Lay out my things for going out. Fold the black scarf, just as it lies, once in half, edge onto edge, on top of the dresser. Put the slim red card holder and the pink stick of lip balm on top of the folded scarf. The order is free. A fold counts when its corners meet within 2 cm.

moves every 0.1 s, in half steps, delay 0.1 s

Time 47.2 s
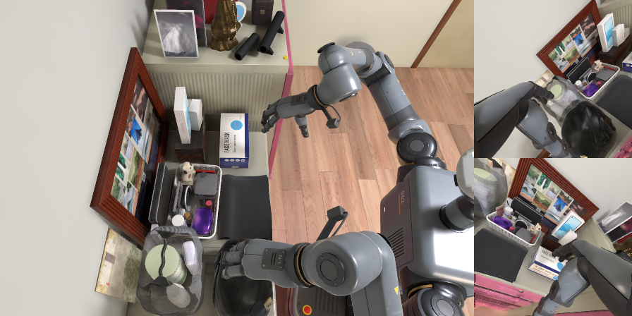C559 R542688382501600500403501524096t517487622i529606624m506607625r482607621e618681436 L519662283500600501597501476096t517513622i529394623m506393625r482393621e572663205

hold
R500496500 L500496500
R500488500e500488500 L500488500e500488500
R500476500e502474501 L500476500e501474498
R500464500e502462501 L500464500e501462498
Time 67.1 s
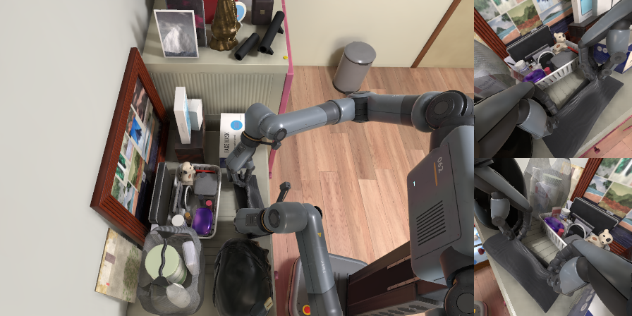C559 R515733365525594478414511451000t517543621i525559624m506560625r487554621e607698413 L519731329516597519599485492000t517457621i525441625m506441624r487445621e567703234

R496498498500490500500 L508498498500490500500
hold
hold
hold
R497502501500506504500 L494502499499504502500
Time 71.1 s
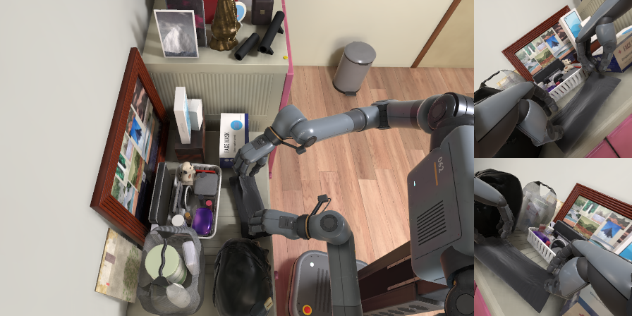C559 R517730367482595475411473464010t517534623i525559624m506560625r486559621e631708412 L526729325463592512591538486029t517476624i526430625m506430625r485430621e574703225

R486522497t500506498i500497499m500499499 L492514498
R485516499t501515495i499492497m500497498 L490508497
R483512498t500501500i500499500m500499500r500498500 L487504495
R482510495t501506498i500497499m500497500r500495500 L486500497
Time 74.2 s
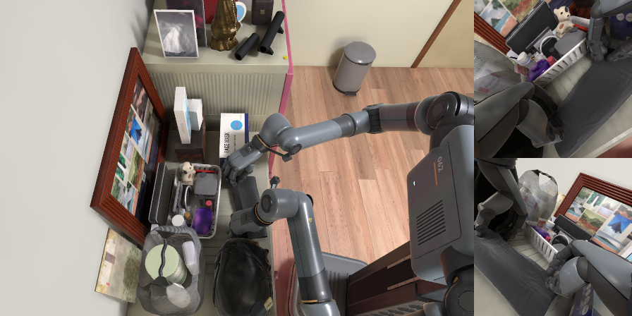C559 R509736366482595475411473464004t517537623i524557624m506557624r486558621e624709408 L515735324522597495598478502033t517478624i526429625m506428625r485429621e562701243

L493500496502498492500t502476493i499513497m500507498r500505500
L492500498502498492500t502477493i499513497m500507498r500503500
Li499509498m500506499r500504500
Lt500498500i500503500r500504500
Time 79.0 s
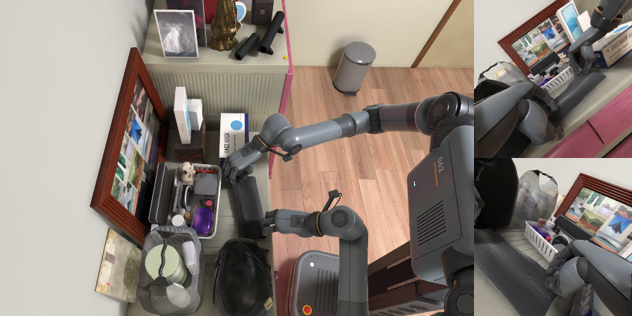C559 R509736365481595475411473464004t517537623i524557624m506557624r486558621e624709408 L534728326480597511597521490030t517476623i526429624m506429624r485429621e571704230

L443492505497488464500t501490498i500505499m500503499r500503500
R499502502 L444492504497488464500t500499500i500503500m500503500e469490536
L446492503496488466500t500497500m500501500r500503500
L448498504497490467500t499503501i500499501m500501501
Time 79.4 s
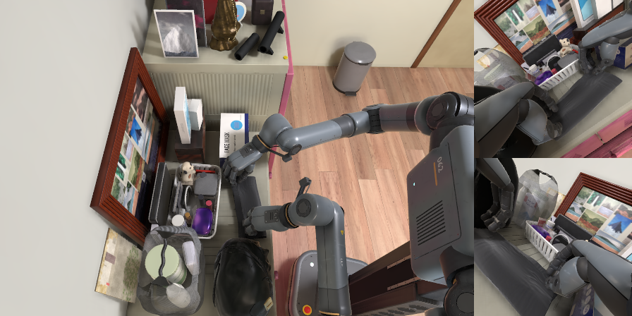C559 R509736366482595475411473464004t517537623i524557624m506557624r486558621e624709408 L523726327506600508600494499022t517470623i525432624m506432624r486432621e565702238

L452510504498490470500t500499500i500500501r500501500
R500502500 L469522504497494480500t501490497i500506498m500504499
L488530501t500499500i500502500m500501500
R501502498t499500501 L498530499500500500500t500504501m500501500
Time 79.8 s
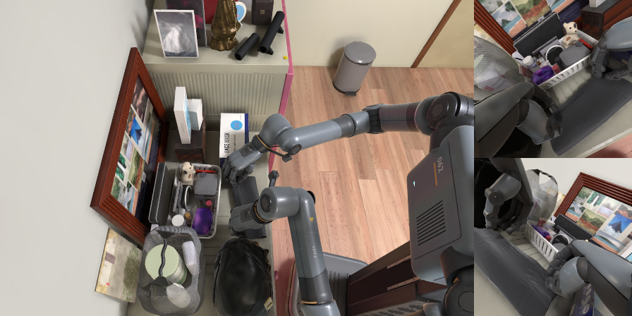C559 R509737366482595475411473464004t517537623i524557624m506557624r486558621e624709408 L516728327524597507597476504019t517469623i525433624m506433625r486434621e562701243

L501526498
L501516498
hold
hold
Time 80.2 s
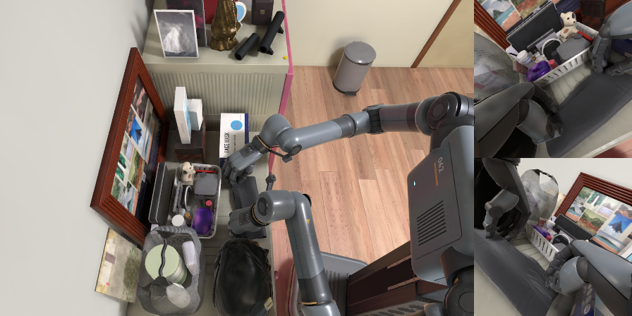C559 R509737365481595475411473464003t517537624i524557624m506557624r486558621e624709408 L516734327524597507597476505022t517472623i525434625m506434624r486434621e563702243

Rt500499500
L502500501499500502500t500498500i500503500m500502500r500503500
Rt500498500 L504502500497502514500t500497500m500501500r501506500
L504500500494504528500t500498500m500502500r500502500
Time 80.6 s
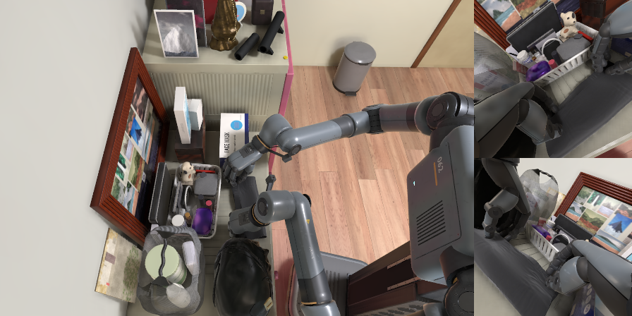C559 R509737365482595475411473464003t517537624i524557624m506557624r486558621e624709408 L516734327522597507597477505020t517472623i525435625m506435624r486435621e563702242

L506500501493506535500m500501500r500504500
L507498504492506536500t500495499i500503499m500502500r500504500
L507498504493506535500t501490497i500506498m500503499e498494492
L505496503494506528500t501488497i499507498m500504499e495492493
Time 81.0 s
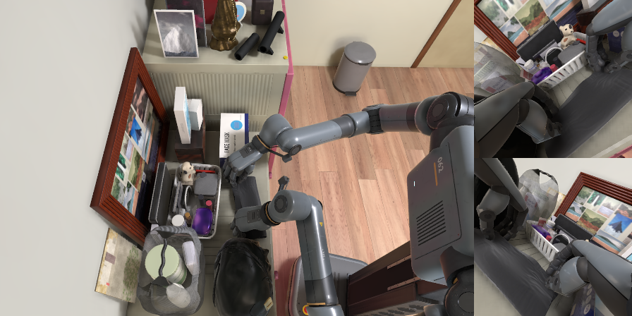C559 R509737365482595475411473464004t517536624i524557624m506557624r486558621e624709408 L516734327497600500600503501014t517468623i525438624m506437624r486440621e564702240

L502498501496502512500i500506499r500502500
L498502499500498496500
L496502498503496486500t500496499i500503500m500502500r500502500
L496500498504498484500t500496499i500503499m500502500r500502500
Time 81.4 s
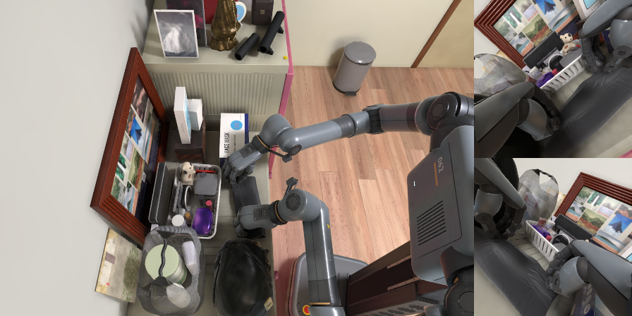C559 R509737365482595475411473464004t517537624i524557624m506557624r486558621e624709408 L516733328490599498599510500001t518459621i524443623m506440623r487443621e563702240

L498500499504498488500i500504499m500502500
Rt499499499 L500500500t501495499m500502500r500502500
L502500501500500500500i500505499
Lm500502499r500502500
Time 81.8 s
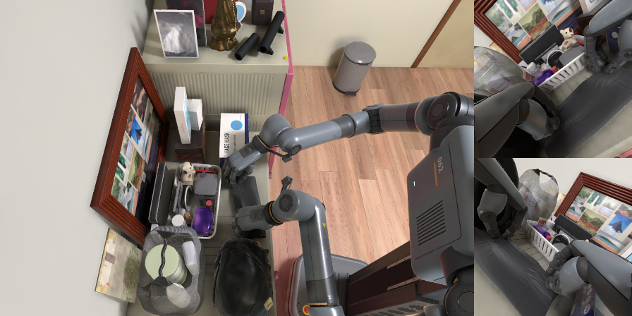C559 R509737365482595475411473464004t517537623i524557624m506557624r486558621e624709408 L516734327498600501600502502000t518459621i524443624m506442624r487445621e564702240

Lt500494498i500506498m500503499
Rt500499501 Lr500502500
hold
Rt500499501
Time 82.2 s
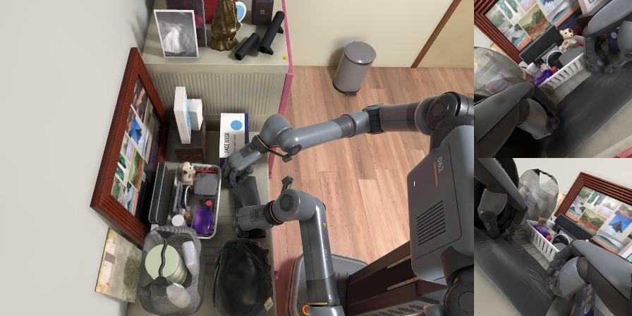C559 R509737365482595475411473464004t517536623i524557624m506557624r486558621e624709408 L516734328498600500600502501000t517459621i524444624m506443624r487447621e564702240

hold
hold
hold
L498496499
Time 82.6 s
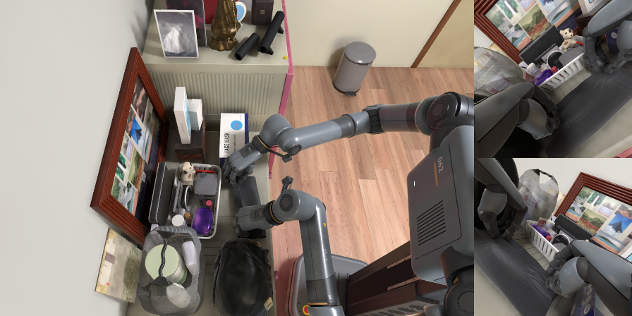C559 R509737365482595475411473464004t517536623i524557624m506557624r486558621e624709408 L516733328497600500600503501000t517459621i524444624m506444624r487448621e564702240

L496492500
L493492501
L489494499
L485496499
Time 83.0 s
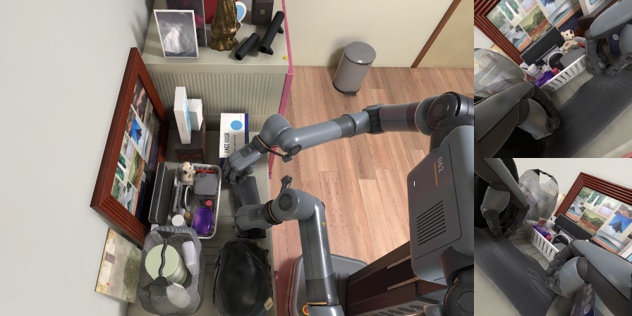C559 R509737365482595475411473464004t517536623i524557624m506557624r486558621e624709408 L515732327497600500600503501000t517459621i524444624m506444624r487448621e563702240

L483500498
L485502499
Rt500499501 L488502498
L492500498
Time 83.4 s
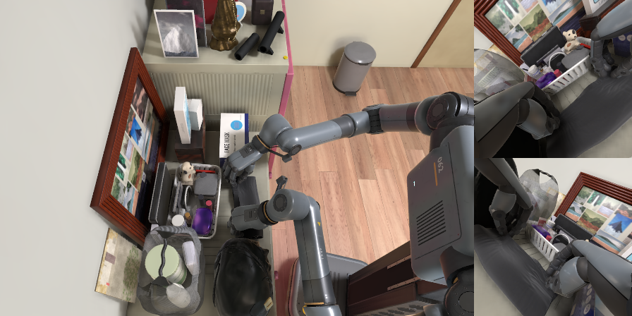C559 R509737365482595475411473464004t517536623i524557624m506557624r486558621e624709408 L512732327498600500600502501000t517459621i524444624m506444623r487448621e562701240

hold
hold
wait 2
L497494501498500504500
L493490501499502506500
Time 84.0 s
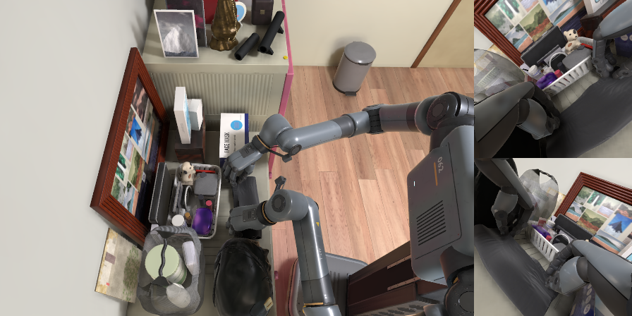C559 R509737365482595475411473464004t517537624i524557624m506557624r486558621e624709408 L511732327497600500600503501000t517459621i524444624m506444623r487448621e562700240

Rt499499499 L490490502498502508500
L490496502497502510500
L491506500
L491510500500500504500
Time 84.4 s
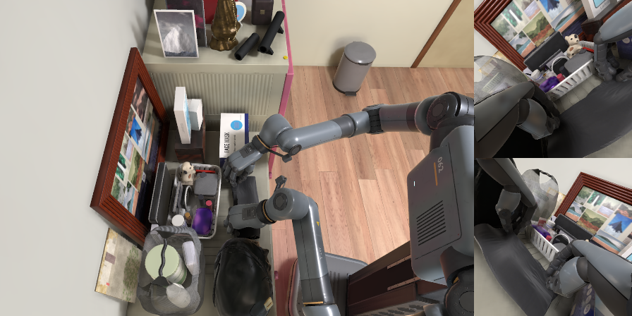C559 R509737365482595475411473464004t517537623i524557624m506557624r486558621e624709408 L508731327491600498600509500000t517459621i524444624m506444623r487448621e561700240

L496508500
Rt500499501 L498504499499500502500
hold
hold
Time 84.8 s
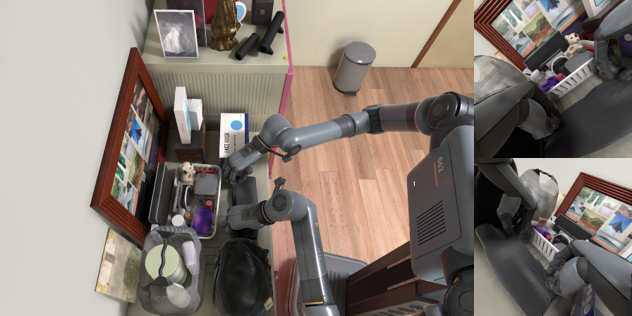C559 R509737365482595475411473464004t517537624i524557624m506557624r486558621e624709408 L508732327489599498599511500000t517459621i524444624m506444623r487448621e561700240

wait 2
Rt500498500
hold
L500500500501500503500t501495499r500499500
L502500501498502508500t500501500i500501499m500499500r500496500
L502500501495502513500t500508502i500495501m500494501r499491500
Rt500499501 L499498502496502516500t500511502i501494501m500493502r499491500e496494495
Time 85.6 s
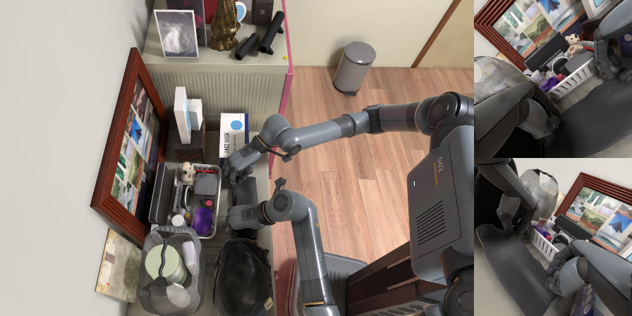C559 R509737365482595475411473464004t517536623i524557624m506557624r486558621e624709408 L508732327486599497599514499000t517459622i524444624m506444623r487445621e561700240

R500496500 L497496501498502517500i501494501r499493500
R502490501 L498494499497502514500
R502482501 L502488501496502512500t500503500i500498500m500498500r500498500
R503476499t500501500 L504478500497502510500
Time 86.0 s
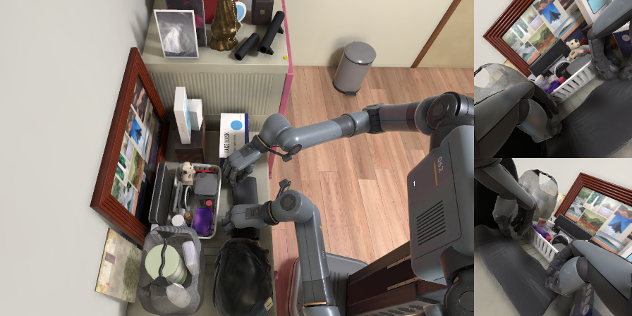C559 R509736366482595475411473464005t517536624i524557624m506557624r486558621e624709409 L507731327476597495597524498014t517469624i525438625m506438625r486437621e561699239

R503468499 L509468500500504509500t500503500i500497500m500497500r500497500
R503462499t500501499 L513462498502506508500r500498500
R503452499 L524454493505512507500t500503500i500497500m500496500r500497500
R503444499 L537446486511518506500i500498500r500498500e506484451
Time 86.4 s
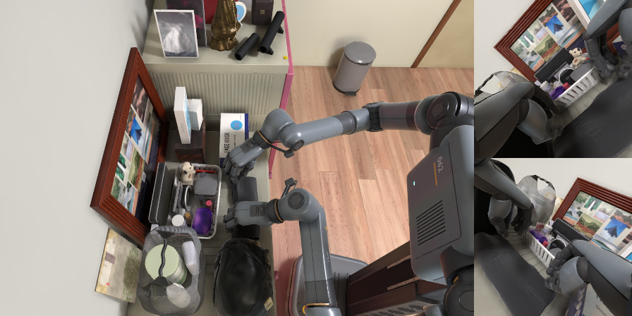C559 R509728366481595475411473464004t517537624i524557624m506557624r486558621e623707410 L509724327468595496595532494020t517472623i525435625m506435625r486434621e561698236

R503438499 L544442485513524505500t500504500i500497500m500496500r500496500e512478440
R503438499 L545444483514524503500i500497500e517478439
R503446499 L537452486512520502500t500503500e517482448
R503460499 L527468492510516503500e513488464
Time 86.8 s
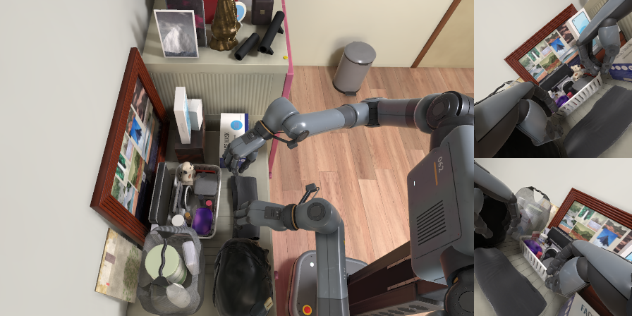C559 R510715366481595475411473464004t517536623i524557624m506557624r486558621e620704413 L518711324465593510591537481028t517475623i526431625m506430625r485431621e564693224

R499474502 L515480497i500499500e507492479
R499490502
hold
hold
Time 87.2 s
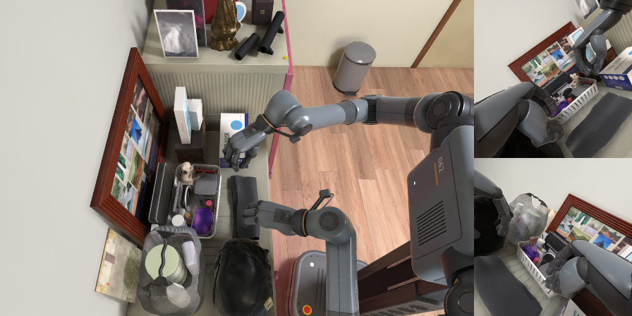C559 R510711365481595475411473464004t517536623i524557624m506557624r486558621e619703413 L521708323464592515590539478030t517476623i526430625m506430625r485430621e565692221

hold
Rt500499501i500503501
Rt499489502i501515503m500493493r500496497 L500500500500502500500
Rt499471503i503531503m500485476r501484484
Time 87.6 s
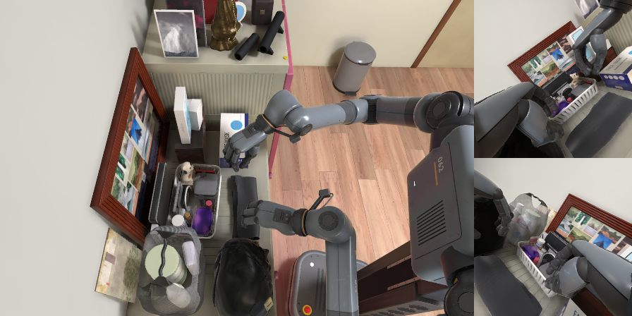C559 R510711365481595475411473464008t517534624i525562626m506555623r487557620e619703413 L521708324464592515590538477030t517476623i526430625m506430625r485430621e565692221

Rt500462500i503537500m500486461r501480465
Rt501463496i503533496m500495462r500488454
Rt501476495m500501477r499499465
hold
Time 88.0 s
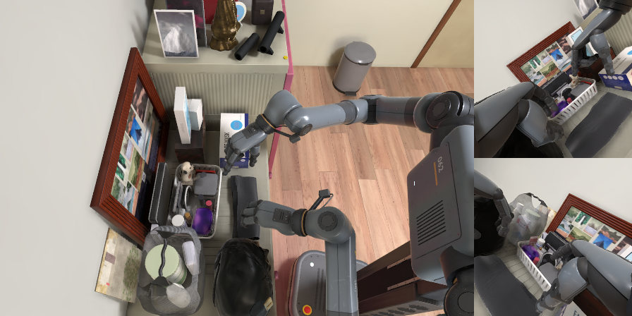C559 R510711366481595475411473464060t517495624i528600625m506542581r487537577e619703413 L521708324465592515589538477030t517476623i526430625m506430625r485430621e565692221

Rm500501496r500502494
Rm500501498
Rr500500499
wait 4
R493500505504492502500t500511502i499492501 L499488502500502496500
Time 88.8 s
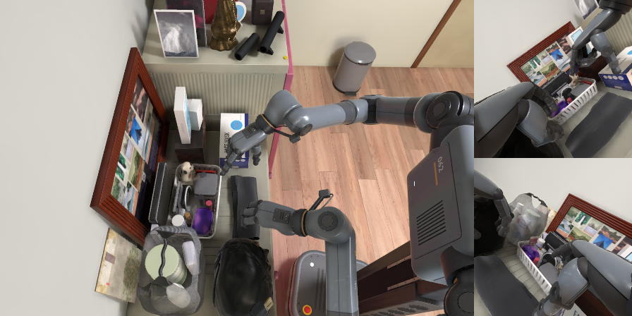C559 R510711365481595475411473464071t517487622i529605624m506544575r487540567e619703413 L521708324465592515589538477030t517476623i526430625m506430625r485430621e565692221

R486502509509484505500t500517502i499486501 L496472503499506493500
R480504512513478505500t500517501i499486500 L491450504499514488500
R476506515515474506500t500512500i499488500 L486432504498518483500
R474504515517472507500t500511500i499487500 L483420493498522478500
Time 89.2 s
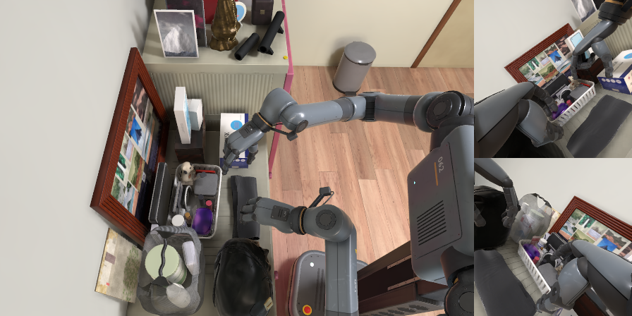C559 R507711368481596479417473451046t517504624i528590625m506544575r487540567e614698416 L520700324472594517590532471030t517476623i526430625m506430625r485430621e561687221

R474504515517470507500t500513500i499487500 L482420479498524478500e482442474
R475504514517470507500t500514500i499488500 L483432452497524485500
R475504514517472507500i499488500 L482450424498520490500
R477504513517472507500t500507500i499489500 L484468407500516496500
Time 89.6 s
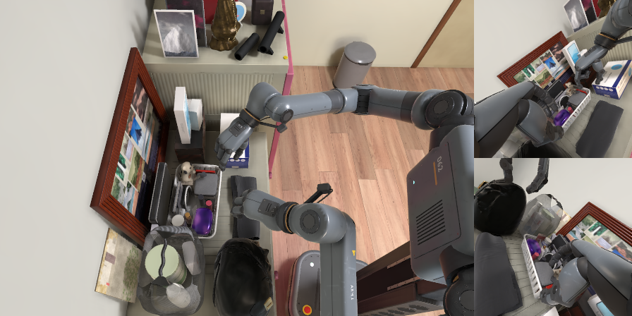C559 R501713371481597486429476433027t517517624i526576625m506544575r487540567e609694417 L517686320486597519588521456030t517476623i526430625m506430625r485430621e560678215

R477504513517470507500t500507500i500495500 L486478399501514498500
R473508513517470507500t500502500i500497500 L483482400500514500500
R466514516516474509500t500503500 L483482405500514500500e580472441
R461530513512480507500t500506498i499491498m500500499r500500499 L482484411498512499500e567488459
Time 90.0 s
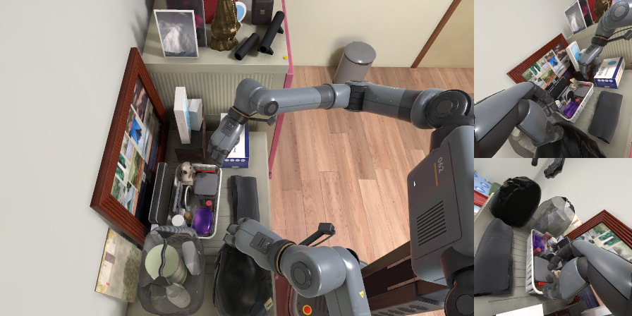C559 R495714374477597494449483415014t517525624i525567625m506544575r487540567e599688415 L514680296490597520581519445030t517476623i526430625m506430625r485430621e580668195

R457542509508488502500t500502500i500499500m500499500r500499500 L484486419498510499500
R463538505t500507498i499494498m500500499r500500499 L487490439500508500500
R474528502502498501500t500498501i501504501m500500501r500500501 L490492460
R488514501 L495496479498502499500
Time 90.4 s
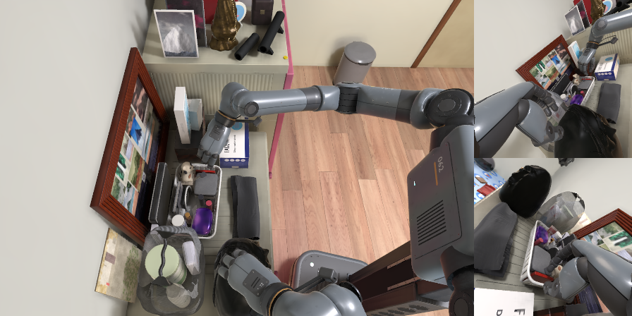C559 R487722376476597497457486411006t517530623i525561624m506544574r487540566e592687410 L511678281492597521577519440030t517476623i526430625m506430625r485430621e589669192

R497504501
Rt500499500
hold
R502502501
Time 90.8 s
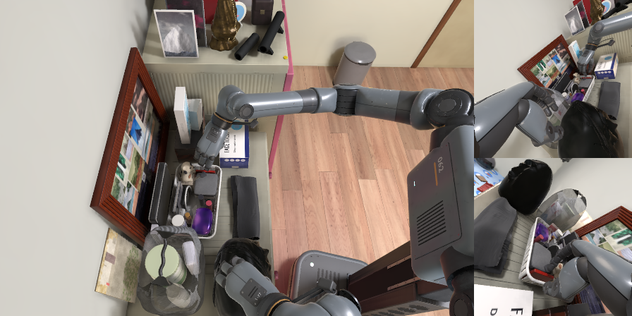C559 R486723376476597497457486411011t517527624i525566625m506544575r487540567e592687410 L511677279493598521577519439030t517476623i526430625m506430625r485430621e589669192

R501510503500502500500 L500500500
R502518505500504500500
R502520505
R501516503
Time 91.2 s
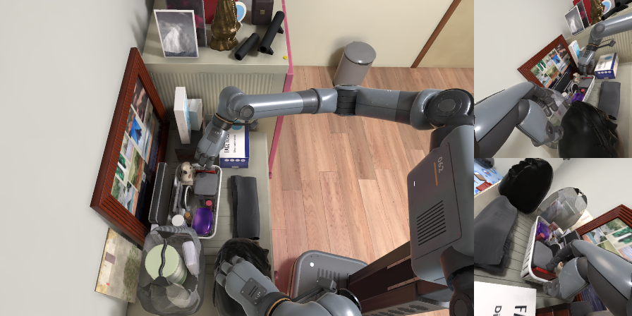C559 R486726377476597497455486412011t517527623i525566625m506544575r487540567e593688410 L511677279493598520577519439030t517476623i526430625m506430625r485430621e589669192

R500512504
R501510507
R502510513
R502508517
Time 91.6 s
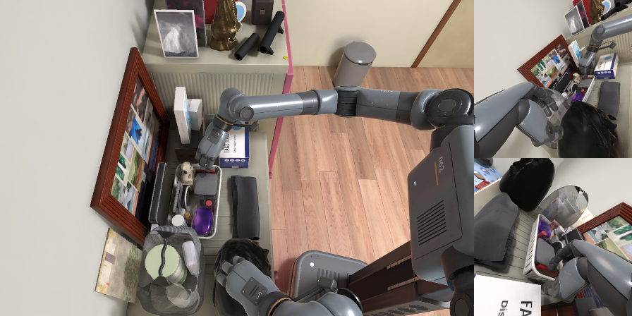C559 R486727378475597497456485412011t517527623i525566625m506544575r487540567e593688410 L511677279493598520577519439030t517476623i526430625m506430625r485430621e589669192

R500504516i500499500
R502498510
R501494498i500499500
R499490488
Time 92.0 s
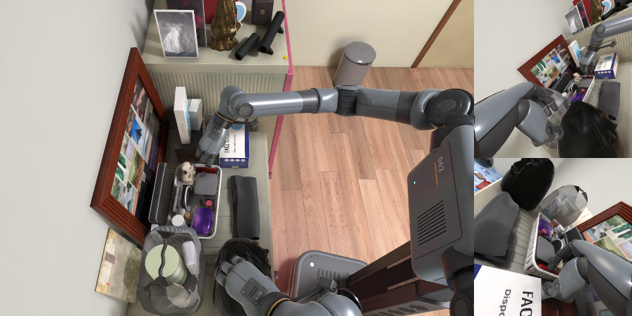C559 R486727380475597497455486412011t517527623i525566625m506544575r487540567e593688410 L511677280493598520577519439030t517476623i526430625m506430625r485430621e589669192

R498492483
R498498483
R499500488i500501500
hold
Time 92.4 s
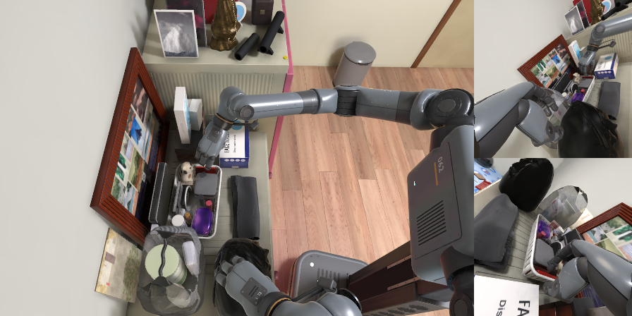C559 R486726377476597497455486412011t517527623i525565625m506544575r487540567e593688410 L511677279493598520577519439030t517476623i526430625m506430625r485430621e589669192

hold
hold
R502506501
R500514500
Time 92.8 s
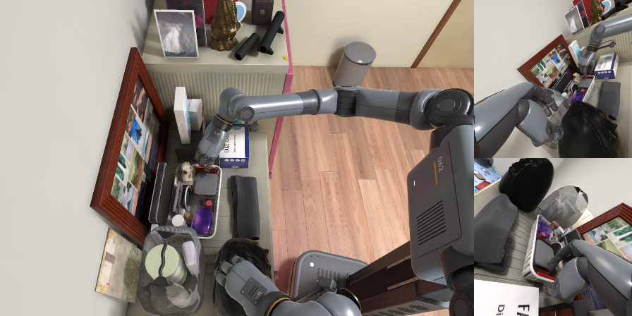C559 R486726377475597497455486412011t517527623i525566625m506544575r487540567e593688410 L511677280493598520577519439030t517476623i526430625m506430625r485430621e589669192

R500518500
R500518500
R500516500t500504499i500496499m500500499r500500499
R500512500t500501500i500498500
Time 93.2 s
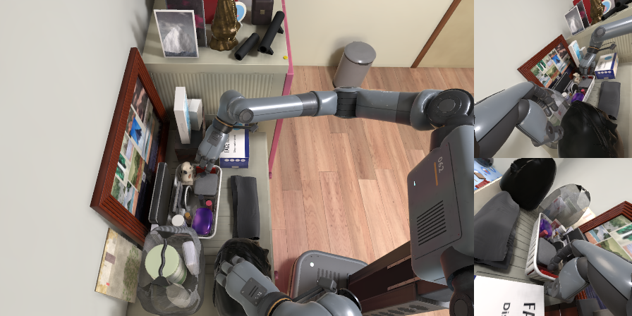C559 R486730377476597497455486412011t517527623i525566625m506544575r487540567e593689409 L511677279493598520577519439030t517476623i526430625m506430625r485430621e589669192

R499510497t500501500
R499508497t500504499i500496499m500500498r500500498
R499508497t500509498i499492497m500500497r500500497
R499508497i499492497m500500497r500500497
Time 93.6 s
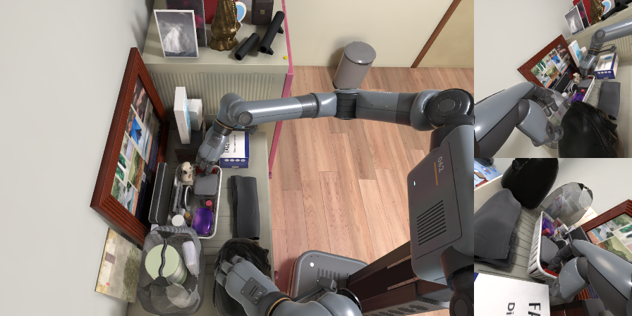C559 R486732376475597497455486412006t517531623i525562624m506544574r487540565e593690408 L511677280493598520577519439030t517476623i526430625m506430625r485430621e589669192

Rt501506499m500500497r500500497
R500504500t501504499m500500497r500500497
Rm500500497r500500497
Ri500495499m500500497r500500497
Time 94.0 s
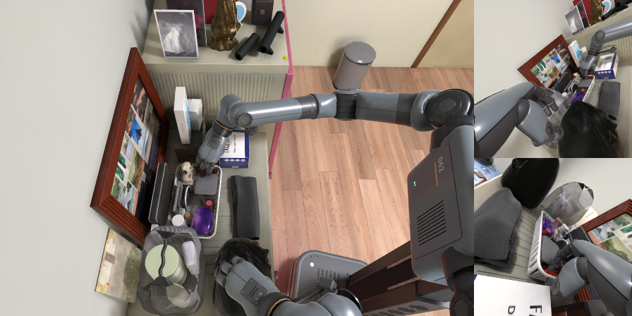C559 R486732376475597497455486412000t517535622i525559623m506544570r487540562e593690408 L511677279493598520577519439030t517476623i526430625m506430625r485430621e589669192

Rt501504499m500500497r500501497
Rm500500497
Rt501505499i500494499m500500497r500501498
Rr500501498
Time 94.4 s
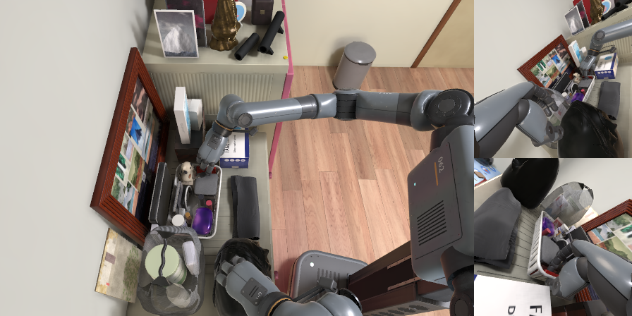C559 R486732376475597497455486412000t517535622i525559623m506544566r487541558e593690408 L511677279493598520577519439030t517476623i526430625m506430625r485430621e589669192

Rt501506499m500501498r500501499
Ri500494498r500501499
Rt501507498i499493498
hold
Rt501507498
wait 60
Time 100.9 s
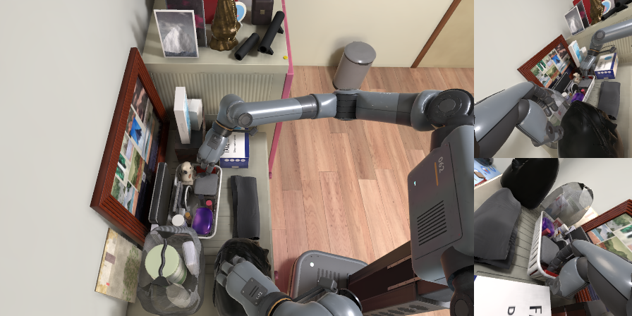C559 R486732376475597497455486412001t517534623i525559624m506545563r486543556e593690408 L511677279493598520577519439030t517476623i526430625m506430625r485430621e589669192

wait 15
R499504502t501504499i500496499m500500499r500501499
R501502503t501500500i500500501m500500501r500500501
R501500503i500499500m500499503r500499503
R501498503m500499504r500498504
R499494502t500502500m500499504r500499504
R501492503t500502500m500500503r500499503
R501492503m500500502
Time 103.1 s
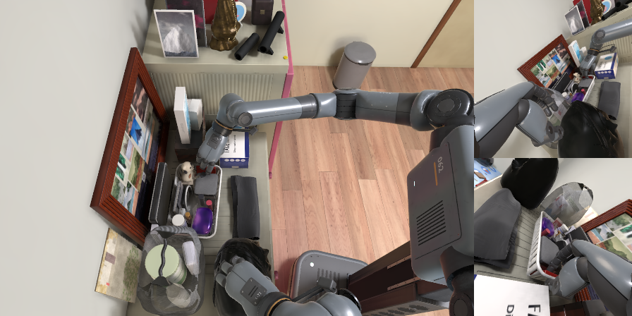C559 R486731376476597497455486412001t517534623i525560625m506544568r487541561e593690408 L511677280493598520577519439030t517476623i526430625m506430625r485430621e589669192

R501492503
R501492503m500500501
R501492503
R501494503
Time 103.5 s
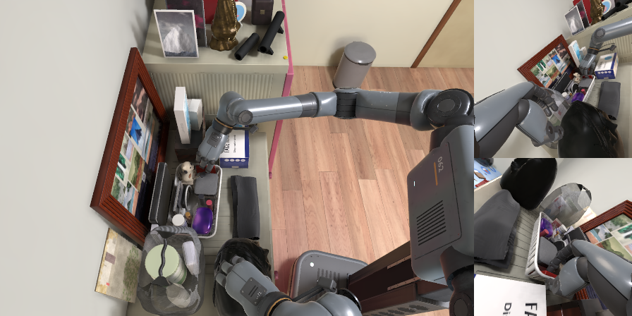C559 R486730377476597497455486412001t517534623i525559625m506544569r487541561e593689409 L511677280493598520577519439030t517476623i526430625m506430625r485430621e589669192

R499494502
R500496500
hold
hold
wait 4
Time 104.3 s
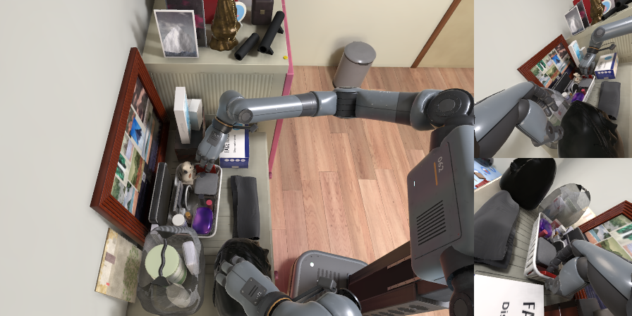C559 R486729377475597497455486412001t517534623i525559624m506544570r487541561e593689409 L511677280493598520577519439030t517476623i526430625m506430625r485430621e589669192

hold
R502498501
R502496501t501505499i500495499
Rt501509497i499491497m500500498r500501498
R500494500m500500497r500500497
R501492503t501509497i499491497m500500497r500500497
R501490503m500500497r500501498
